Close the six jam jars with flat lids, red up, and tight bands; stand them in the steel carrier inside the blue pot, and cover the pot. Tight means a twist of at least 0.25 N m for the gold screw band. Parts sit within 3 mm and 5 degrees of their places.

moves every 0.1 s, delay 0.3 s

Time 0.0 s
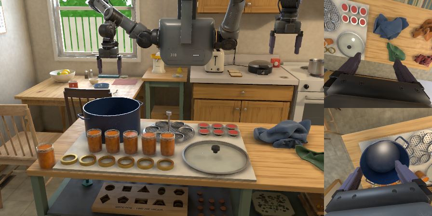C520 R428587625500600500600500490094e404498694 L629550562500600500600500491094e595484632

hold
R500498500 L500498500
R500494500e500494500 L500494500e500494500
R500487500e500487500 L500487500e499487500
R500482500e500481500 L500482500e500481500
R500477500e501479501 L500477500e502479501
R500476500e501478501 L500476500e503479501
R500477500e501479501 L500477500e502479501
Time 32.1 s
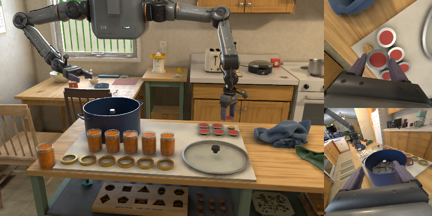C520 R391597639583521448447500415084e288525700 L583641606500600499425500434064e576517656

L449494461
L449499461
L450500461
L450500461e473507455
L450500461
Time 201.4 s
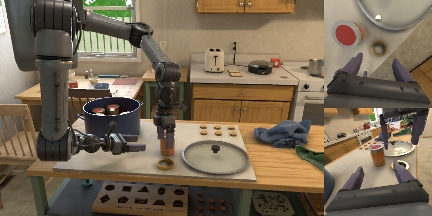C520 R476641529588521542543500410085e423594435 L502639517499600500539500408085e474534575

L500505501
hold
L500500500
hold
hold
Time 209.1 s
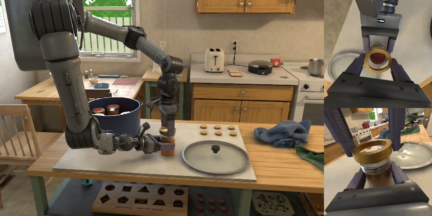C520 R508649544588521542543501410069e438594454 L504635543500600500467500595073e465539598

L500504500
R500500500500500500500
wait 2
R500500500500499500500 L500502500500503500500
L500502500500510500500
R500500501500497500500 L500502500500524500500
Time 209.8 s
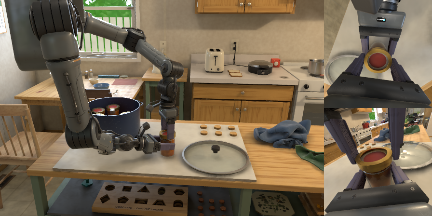C520 R508649544588521542543500410069e438594454 L504638543500600500468500595073e464540597

R499500501500495500500 L500503500500538500500e506489497
R499500501500493500500 L500503500500548500500
R499500501500493500500 L500503500500554500500
R499500502500492500500 L500503500500556500500e508485494
R499500502500492500500 L499503500500555500500
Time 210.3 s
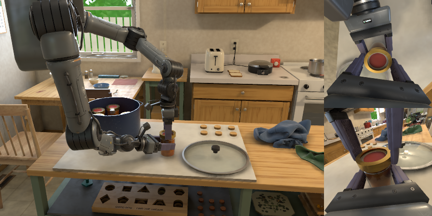C520 R508649544587521545546500411069e439594451 L504638543500600500502500600073e466538597

R499500502500493500500 L499502500500555500500
R499500502500493500500 L499502500500556500500e508483491
R499500502500492500500 L499502499500556500500
R499500501500493500500 L499502499500556500500
R499500502500493500500 L499502499500556500500
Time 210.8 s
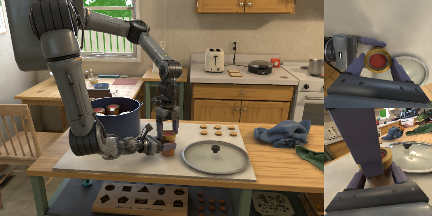C520 R507649545579521557558500419068e445594442 L504639543500600500591500540073e471527593

R499500502500493500500 L499502500500555500500e503494495
R499500502500492500500 L499502499500555500500e500502499
R499500502500492500500 L499502500500555500500e499504501
R500500502500493500500 L499502499500556500500e499503501
R500500502500493500500 L499502500500556500500e501501498
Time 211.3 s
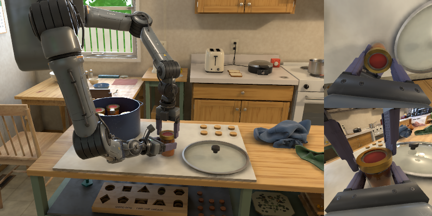C520 R507649545572521566568500426068e449592438 L504639543500600500586500449073e473522590

R500500501500493500500 L499502499500555500500e501498498
R500500501500493500500 L500502499500555500500e500501499
R500500501500493500500 L499502500500555500500e499505501
R500500502500493500500 L499502500500555500500e499503501
R500500502500493500500 L500502500500555500500e501500498
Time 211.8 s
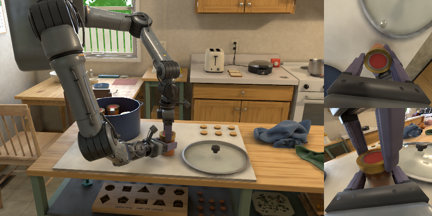C520 R506649546562521575577500436068e454591433 L504639543500600500497500400073e473522590

R500500501500493500500 L499502500500555500500e500501500
R500500501499493500500 L499502500500556500500e500502500
R500500501499493500500 L500502500500555500500e500502500
R500500500500493500500 L500502500500555500500e501502498
R499500500500493500500 L499502500500554500500
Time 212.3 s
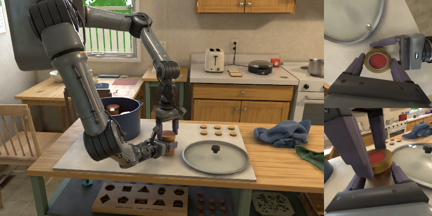C520 R506649546552521583585500447068e460588429 L504640543501600500412501453073e473523591

R499500500500494500500 L500502500500548501500
R500500500500495500500 L500501500500540500500
R500500500500496500500 L500501500500526500500
R500500501 L499501500500515500500
hold
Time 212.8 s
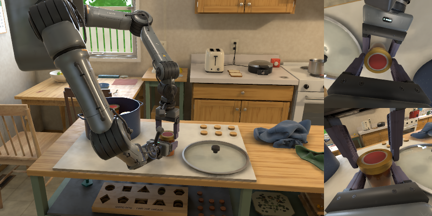C520 R506649546541521589591500458068e465586427 L504640543500600499413501550073e474520589

L500501501500503500500
hold
hold
R499500501500498500513
hold
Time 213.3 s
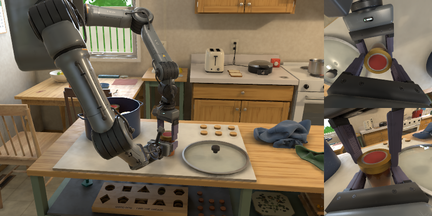C520 R506649546539521590592500460068e466585427 L504640543500600499429501570073e474518587

hold
L499500500
hold
hold
R500500498500500500500 L500498501
R498499495 L499495501
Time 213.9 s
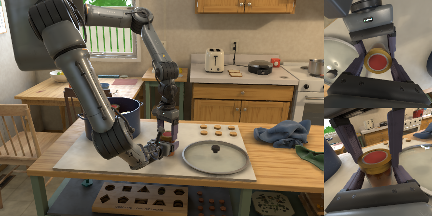C520 R506649546538521590592500461081e466585427 L504640543500600499429501571073e474518587

R494496488 L497483505500494500500
R491491478 L492468513500486500500
R488483474500502500500 L484459525500477500500
R486473474500504500500 L475454536501467501500
R485465481500506500503 L471454540501461500500
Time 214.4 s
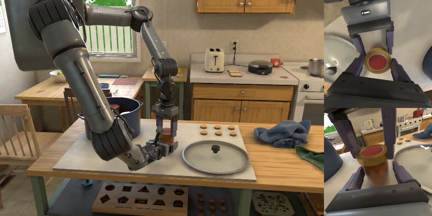C520 R504647542538521590592500461081e466584424 L503635545500600499425501566073e474516589

R489461487500509500500 L470456541500459500500
R492459492501510500500 L470457543500458500500
R492460494501510499500 L470457544500458500500
R494465495500509499500 L469462545500456500500
R495475497500506500500 L466469547500453501500
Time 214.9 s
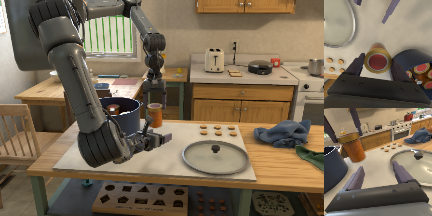C520 R497630531548522585587500451081e463579407 L488611564501600500400501505073e459502615

R497484498500504500500 L465479550500451501500e437497535
R499493499 L464490551500451500500e434505530
R499498501 L463497551500451500500e431513525
L463499550500450500500e431517517
L466499547500454500500
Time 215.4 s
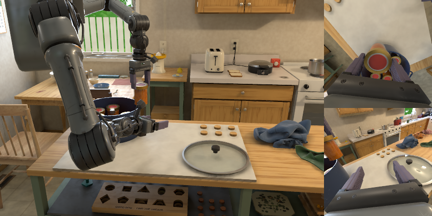C520 R494615529558522578580500440084e458579402 L470595590501600500433500425073e428495638

R500500500 L471499540500461500500
L480502529500472500500
L490507516500484500500
L497507507501494501500
L500503502
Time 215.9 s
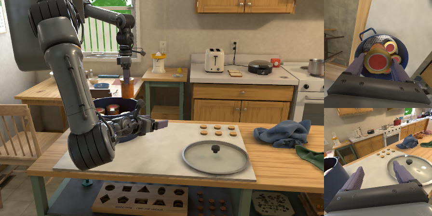C520 R494615529558521578580500441084e458579403 L451595615501600500511500401073e391505646

L501500501500500500500
R500500500
L500499500
hold
hold
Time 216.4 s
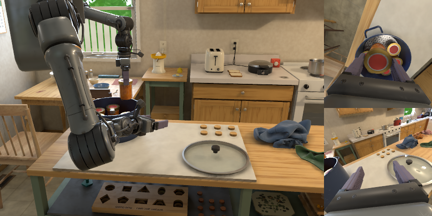C520 R494615529558521578580500440084e458579403 L449598617500600500521500402073e387507646

hold
L501502500
L501508500
L500521501
L500534501
Re499500500 L500543500e513512501
Re503499501 L500546499e514517500
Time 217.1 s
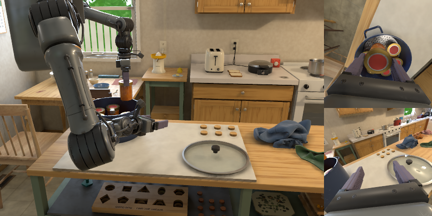C520 R494615529558521578580500440084e458579403 L450600617500600500521500402073e387507646

L499546499
L500543501
L500534501e513514498
L500524500e508514498
L500515500e507508498
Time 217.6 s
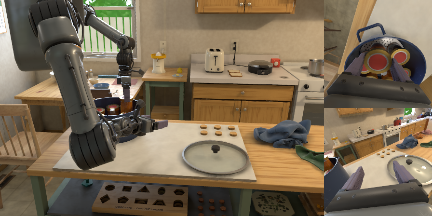C520 R494615529558521578580500440084e459579403 L450623617500600500521500402073e395514646

L500509500
L500504501
L500502500
hold
L500501500
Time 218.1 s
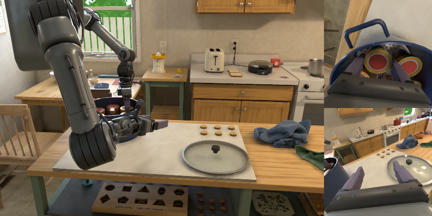C520 R494615529558521578580500440084e459578403 L450637617500600500521500402073e400519646

hold
hold
L500503500500500500510
L500503500500500500505
hold
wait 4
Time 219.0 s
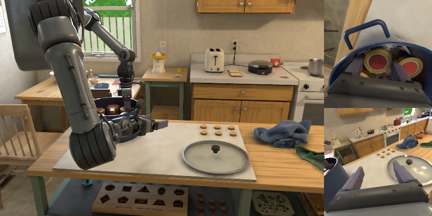C520 R494615529558521578580500440084e459578403 L450637618500600500521500402073e400519646

hold
L500496500
L500491500
L500480500
L500469500
L500460500
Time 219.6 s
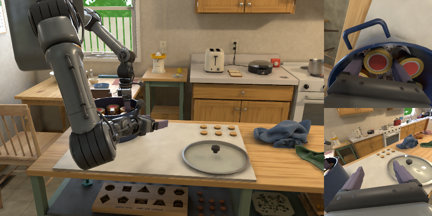C520 R494615529558521578580500440084e459578403 L450637617500600500521500402078e400519646

L500457500
L500461500
L500468500
L500480500
L500491501
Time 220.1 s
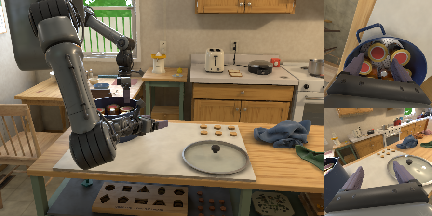C520 R494615529558521579580500441084e459578403 L450619617501600500521500402078e392514646

L500497500
hold
hold
hold
B500496496
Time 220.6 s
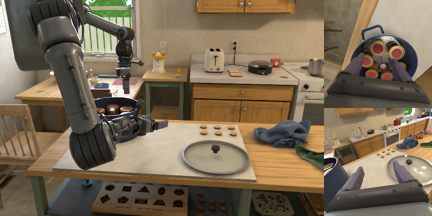C520 R494615529558521578580500440084e459578403 L449610618500600500521500402078e389512646

B501485483
B502470467
B502456453
B502448444
B502447442
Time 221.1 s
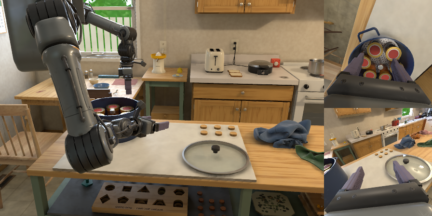C520 R496615522561521576578500438084e458579399 L455609613500600500517500401078e393512644

B502451447
B502460457
B501474471
B500490488
hold
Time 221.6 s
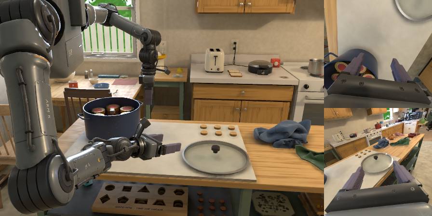C520 R507615476575521562564500423084e444578364 L485610572500600500497500400078e429512617

hold
hold
hold
hold
hold
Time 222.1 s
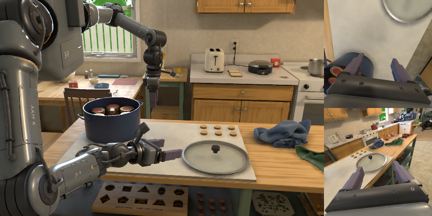C520 R507615468577521560561500421084e439578356 L489609566500600500493500400078e438512610

L504500498500500500484
L509501496
L522505490
L536509484
L546516479
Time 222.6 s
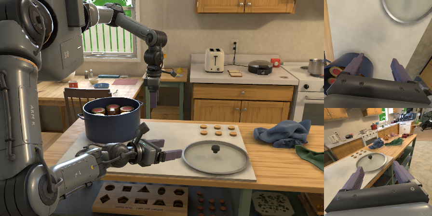C520 R507615468577521560561500421084e439578356 L490610565500600500493500400078e438512609

L550521476
L551524475e552509469
L552524475e550510464
L552525477e544513462
L551525477e542515457
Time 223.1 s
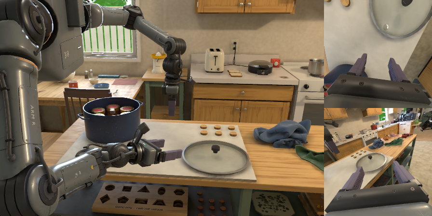C520 R507615468577521560561500421084e439578356 L512618555500600500493500400062e461515601

L551525476
L551524476
L547524478
L541524482
L528520488
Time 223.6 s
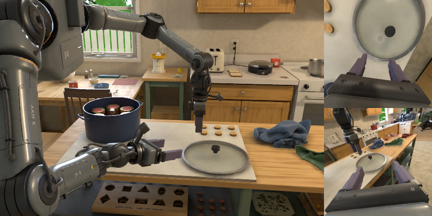C520 R507615468577521560561500421084e439578356 L544633540500600500493500400062e490525572

L516514493
L507508499
hold
L500501501
hold
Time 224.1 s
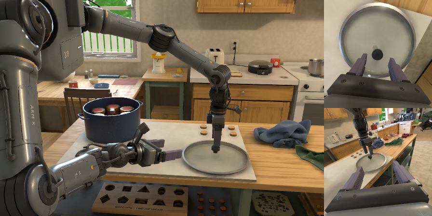C520 R507615468577521560561500421084e439578356 L558642534500600500493500400062e497533552

hold
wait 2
L500505501
L500511502
L499517501
L499521500
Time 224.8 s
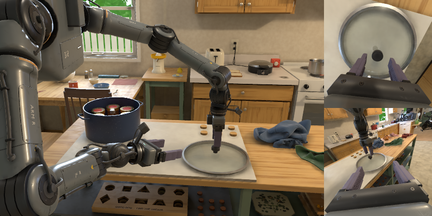C520 R507615468577521560561500421084e439578356 L558643534500600500493500400062e497533551

L500518500
L500512500500500500465
L501507500
L500504500
L500502500
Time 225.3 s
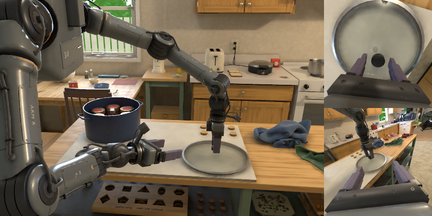C520 R507615468577521560561500421084e439578356 L557652535500600500493500400062e497540545

hold
hold
L500500500500500500490
L500500500500500500490
L500500500500500500490
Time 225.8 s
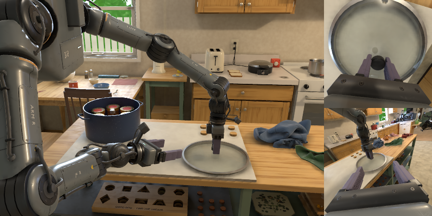C520 R507615468577521560561500421084e439578356 L558654535500600500493500400037e497542543

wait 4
L498496501
L494491503
L486478509500498500500
L479465515e488476558
L469455521500498500500
L460452523500497500500
L456453525499496501500
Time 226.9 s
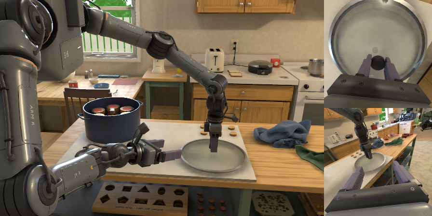C520 R507615468577521560561500421084e439578356 L554650536500600500494500400037e496538553

L455455526499497501500
L455456526500497500500e460473546
L454457526500497500500e457474541
L451464528500496501500e452480537
L448473530500496501500e447488533
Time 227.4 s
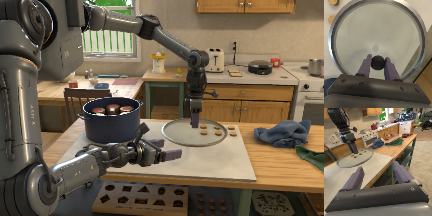C520 R507615468577521560561500421084e439578356 L532626549500600500500500400037e479523586

L446484531500496501500e443493529
L445493531499496501500e441495524
L445497531499496501500
L445498531500496500500
L445498531501496500500
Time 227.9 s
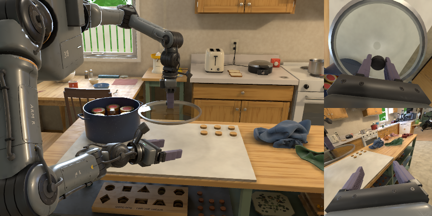C520 R507615468577521560561500421084e439578356 L504610564500600501507501400037e451514605

L445498531500496501500
L446498531500496501500
L446498531500495500500
L446498531500495500500
L445497531500496501500e438490478
